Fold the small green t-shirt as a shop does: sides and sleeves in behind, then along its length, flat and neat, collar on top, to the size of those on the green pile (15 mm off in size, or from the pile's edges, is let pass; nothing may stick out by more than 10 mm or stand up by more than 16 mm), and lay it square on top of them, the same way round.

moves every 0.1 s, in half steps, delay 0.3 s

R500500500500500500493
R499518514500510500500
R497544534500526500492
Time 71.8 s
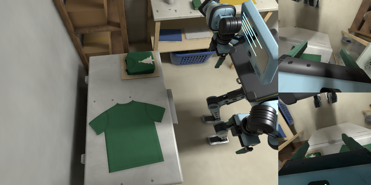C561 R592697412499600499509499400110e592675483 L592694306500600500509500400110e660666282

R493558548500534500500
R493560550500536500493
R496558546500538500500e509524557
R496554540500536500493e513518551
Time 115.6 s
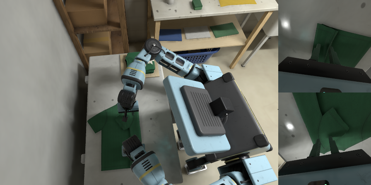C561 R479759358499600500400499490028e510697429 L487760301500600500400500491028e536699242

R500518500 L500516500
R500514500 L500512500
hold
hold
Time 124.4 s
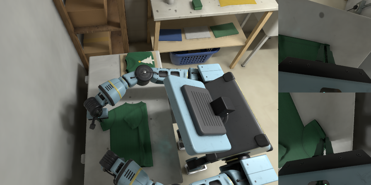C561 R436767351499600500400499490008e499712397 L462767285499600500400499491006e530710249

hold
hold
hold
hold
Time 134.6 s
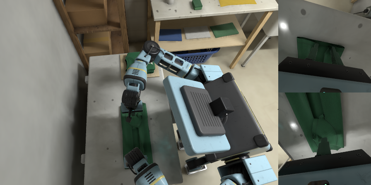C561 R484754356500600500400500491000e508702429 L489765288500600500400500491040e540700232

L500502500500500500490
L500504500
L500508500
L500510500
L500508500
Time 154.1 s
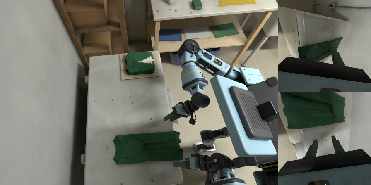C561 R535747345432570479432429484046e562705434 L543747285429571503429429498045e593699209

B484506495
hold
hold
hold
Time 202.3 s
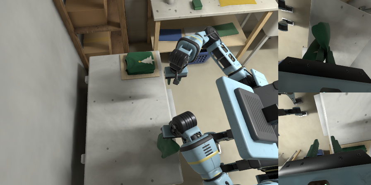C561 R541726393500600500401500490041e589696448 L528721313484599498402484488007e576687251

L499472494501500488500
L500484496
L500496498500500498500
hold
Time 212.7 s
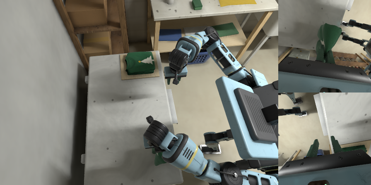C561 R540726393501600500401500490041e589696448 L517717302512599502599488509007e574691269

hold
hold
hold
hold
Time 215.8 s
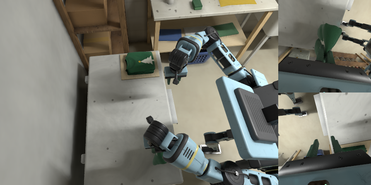C561 R540726393500600500401500490041e589696448 L517717302512599501599488510007e575690269

L487500493498500520500
L483500492498500518500
L481500490501500516500
L479500490501500514500
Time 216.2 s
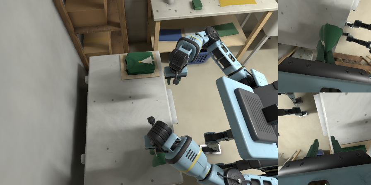C561 R540726393500600500401500490041e589696448 L515717301501600500600499510007e575689263

L475502488499500514500
L469504485499500512500
L465508485499500510500
L463510485499500510500
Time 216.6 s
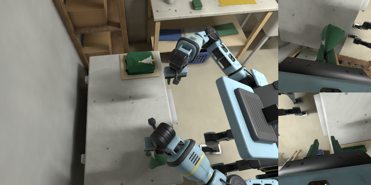C561 R540726393500600500401500490041e589696448 L510717299489599499599511510007e575688257

L467512487499500510500
L477514490499500510500
L488518495499500510500
L504524498499500510500
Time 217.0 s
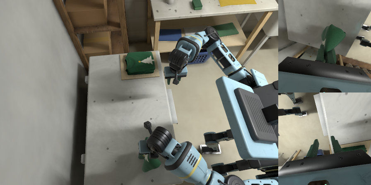C561 R540726393500600500401500490041e589696448 L503719295481598499598519510007e575689257

L514530501499500510500
L522536502499500510500e509500451
L526538502499500510500
L526536502499500510500
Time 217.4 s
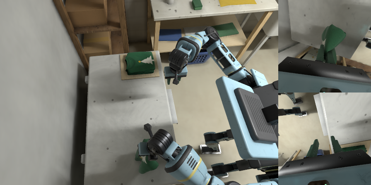C561 R540726393500600499401500490041e589696448 L501724294474597497596526509007e574691252

L526534502501500512500
L526530502501500512500
L528528503499500512500
L528528503499500514500
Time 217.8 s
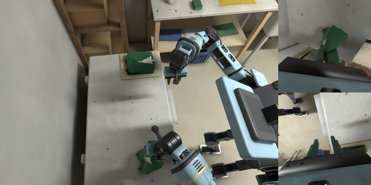C561 R540726393500600499401500490041e589696448 L507732295466594496594534509007e576691242

L528528503499500514500
L528526503499500514500
L526526504499500514500
L524528504499500514500
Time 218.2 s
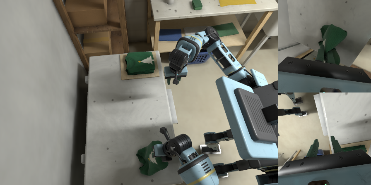C561 R540726393500600499401500490041e589696448 L513739295455589495589545509007e579693233

L524528504499502514500e486562475
L522526502499502516500e468630475
L518526500499498516500e473640483
L516524497499498516500e484616497
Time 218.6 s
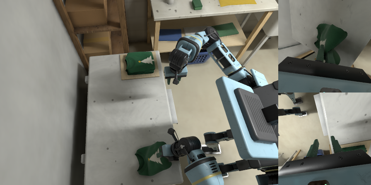C561 R540726393500600499401500490041e589696448 L518744296446584494584554508007e580693230

L518522502499498516500e492594501
L518524502499498516500e498580502
L516522501499500516500e502568504
L514522499499500516500e506558501
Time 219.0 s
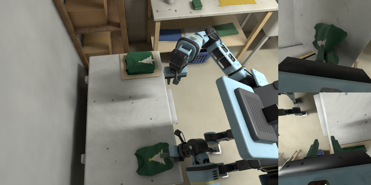C561 R540726393501600500401500490041e589696448 L523750296437577494577564507007e575720226

L514524501499500514500e506552503
L512522501499500514500e508548503
L512522501499500514500e508544503
L510520501499498514500e508536503
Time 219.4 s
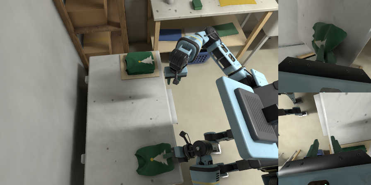C561 R540726393500600500401500490041e589696448 L527756297427568493568573507007e575738227

L510520501499500512500e508532501
L508518501499500512500e508530501
L506516501499500510500e508528501
L504508500499500506500
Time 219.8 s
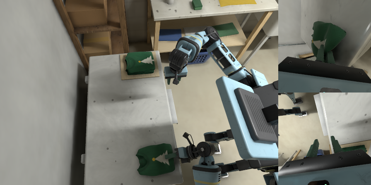C561 R540726393500600500401500490041e589696448 L529760297421561492561579507007e577745227

L502504500
hold
hold
hold
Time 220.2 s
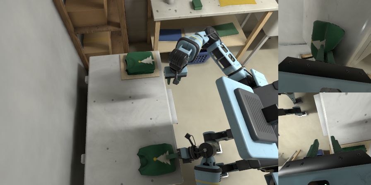C561 R540726393500600500401500490041e589696448 L530762297418556492556583506007e578750227

hold
B491500500
B475500500
B461500499
B456500499
B459500499
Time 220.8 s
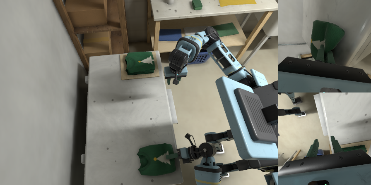C561 R541727393501600500401501490041e590696448 L530763297418557492556582506007e579750227

B471500500
B488500500
hold
hold
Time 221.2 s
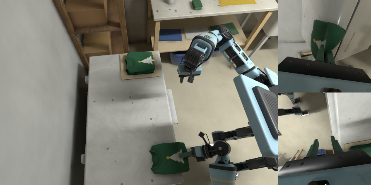C561 R560726395500600499400500490041e608696450 L549762299418556492556583506007e597750229

hold
hold
hold
hold
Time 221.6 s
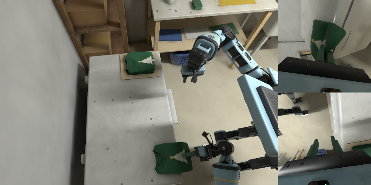C561 R562726395501600500400501490041e611696450 L551763300418556492556583506007e600750229

hold
hold
R497504492500486504500 L494502499499500506500
R493510483499474510503 L488506499499500510500e506516499
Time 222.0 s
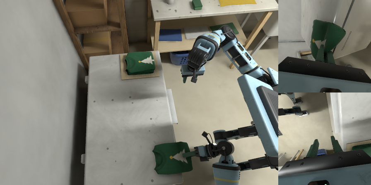C561 R562726395500600500400500490041e611696450 L552763300418556492556583506007e600750229

R492512479499468512500 L486508499499500512500e510526501
R492510479499468512503 L488506499499500514500e510526501
R492510481499468512500 L488506499499500514500e510524499
R492512481499468512500 L488506497499500512521e510522499
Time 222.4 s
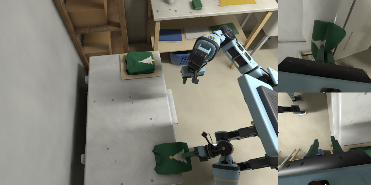C561 R562727393497600499402497480043e611697450 L551763299416553492553585505007e601752229

R492512479501468512500 L492504499499500510500e510522501
R492512479501468512504 L500504500499500510535e510522503
R492510477503468512500 L502502500499500508500e510520503
R492510477503466512500 L502502500499500508522e510520503
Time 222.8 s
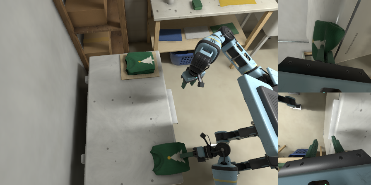C561 R560729389488599497411488457046e610698450 L548765299411545491544589504008e603757229

R492512477505466514500 L502502500499500508500e510520503
R492514477505468514503 L504504500499500508517e512522503
R494512477505468512500 L502502500499500510500e512520503
R494512477507466513500 L502502500499500508517e512520503
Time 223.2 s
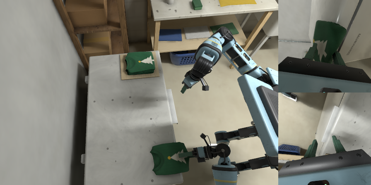C561 R558732384480598495426482435050e609699450 L548765299408539491538592504057e605762229

R492512475507466515500e490512497 L502502500499500508500e512520503
R494512475507468515504 L502502498499500508500e512520499
R494514475509468515500 L503502494501504506500e517516489
R496514474509468515500 L501502490502508502500
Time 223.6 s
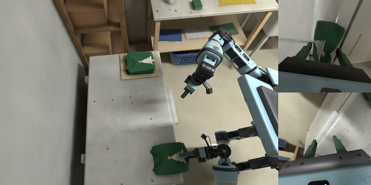C561 R557735379471595493447478418053e608700449 L548766299406533491533594503088e607767230

R496514474511468515500 L501502484504512500500e529510466
R496514474511468515504 L504502482504514500500e536514459
R497514472513468515500 L506500480504516502500e542512458
R497514472513468515500 L506500480506518503500e546512456
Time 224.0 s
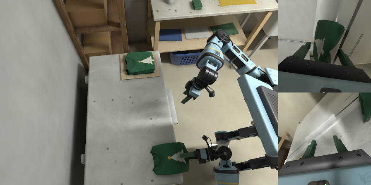C561 R556738373462592491472479406057e606702448 L549766298404529494529596503090e611770227

R499514472513468515500 L504502478506518503500e550512454
R499514472514468517504 L504502478504518502500e550510456
R499514470514468517500 L504500480504518502500e546502460
R499516468515470515500 L504500480504516500500e541496464
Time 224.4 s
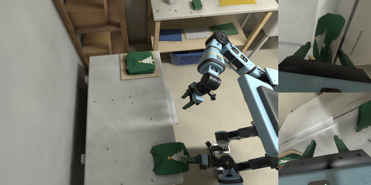C561 R555741367454588489499487401061e604702446 L550767294404528507528596503090e620773218

R499516470517470516500 L504500482504514500500e537496471
R501514468518470518504 L503502488504510502500
R501514468516472518500 L501500494
R501516468518472518500 L500500498500502500500
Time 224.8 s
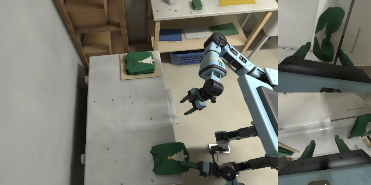C561 R554744360446583487523500403065e601703443 L550767289406527520528596502090e630773209

R501516468518472518500
R503516466518472518503
R505516466521474516500
R503516466521474516500
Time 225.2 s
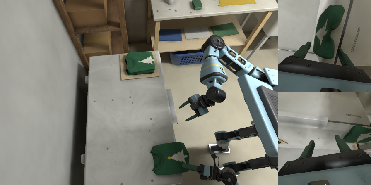C561 R555747353438577485543518412069e597703438 L551767288407526525527596503090e634773206

R503516466520474518500e483488464
R505516466522476518504e481486462
R505516464522476518500
R505516464522476518500
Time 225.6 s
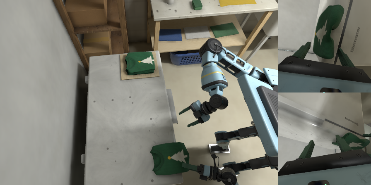C561 R555751345432571483557537427072e592703431 L551767288407526525527596502090e634773206

R505516466522478518500
R505516464522478518504
R505516464525478516500
R505516466525480516500
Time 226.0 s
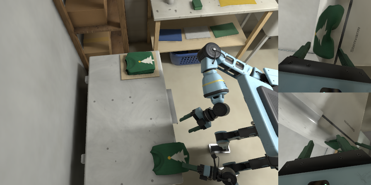C561 R557755336424563481562559449076e587700419 L551767288407526525527596502090e634773206

R507516467522482518500
R507516465522482518503
R507516465524482518500
R505516466526482518500
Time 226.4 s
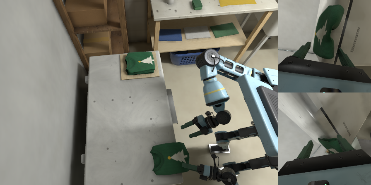C561 R558758329420557480560573469080e584699411 L551767288407526525527596502090e634773206

R507514467525482516500
R507514468523484516500
R504510480515492509500
hold
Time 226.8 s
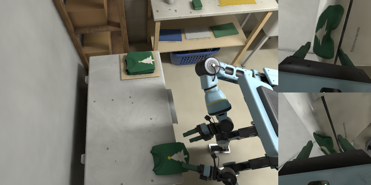C561 R559762322415549478552585491083e582699398 L551767288407526525527596502090e634773206

R500498500500500500500
hold
R498502500500500500506
R494506495500500502500
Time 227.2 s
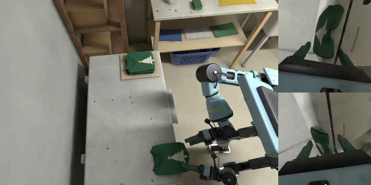C561 R560764317413545478545589505083e582698390 L551767288407526525527596503090e634773206

R491510489500500502508
R487514485500500502500
R484514482500500504500
R479510484500500504500
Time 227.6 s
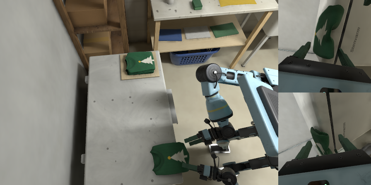C561 R560764317413544478544589505089e581699389 L551767288407526525527596502090e634773206

R475508486500500504503
R473506488
R473504490
R475500492498500502500
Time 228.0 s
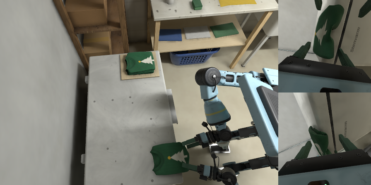C561 R556767313412542478542590504091e581701386 L551767288407526525527596502090e634773206

R479500492500500502490 L500500500500500500489
R488498497500500500500 L500498500500500496500e500504504
R496496500500500496486 L500498500501500492485e497504506
R500496500 L500498500501500490500e495504506
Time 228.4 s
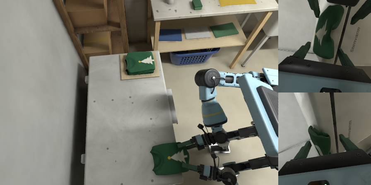C561 R550768311411541478541591504094e580702385 L551767288407526525527596502090e634773206

R500496500500500496488 L498498498501500490489e493504507
R500498500501500494500 L498498500501500490500
R498498500501500494488 L500498500501500490489
R498498500500500496500 L500498500501500490500
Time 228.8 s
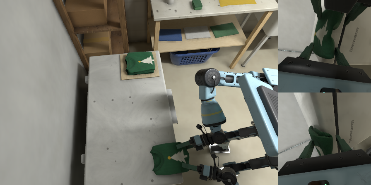C561 R549767310412542478542591504072e580702385 L551767288408530525532595503068e633773207

R500496500500500496490 L500500500501500490490
R500496500500500496490 L500498500501500490500
R500498500500500496490 L500498498501500490490
R500498500500500496490 L498498500501500490500
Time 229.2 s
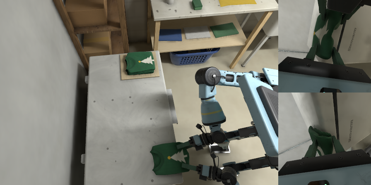C561 R548767310414545478546589505048e581701386 L551766287411537525539592504046e631772208

R500496500500500496492 L498498500501500492497
L500500500501500494500
hold
hold
